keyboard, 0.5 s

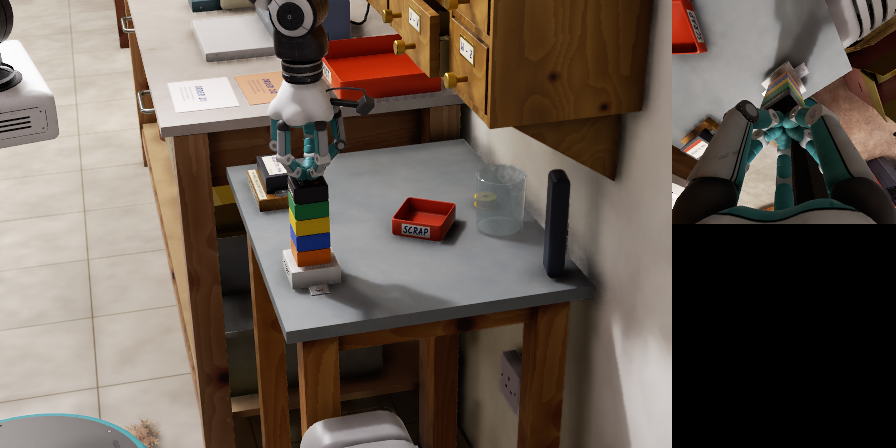R -64 693 1547, 1 100 0, -97 1 -22, 6, tips 0 -12 142, 9 -3 141, 6 8 141, -6 9 141, -9 -3 141. Base. Camera 872, -1 45 89, 100 3 0

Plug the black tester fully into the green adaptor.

> a23 r44 w7 z75 thumb 0 -40 6 index 43 -13 8 middle 27 37 9 ring -25 35 9 little -43 -13 8
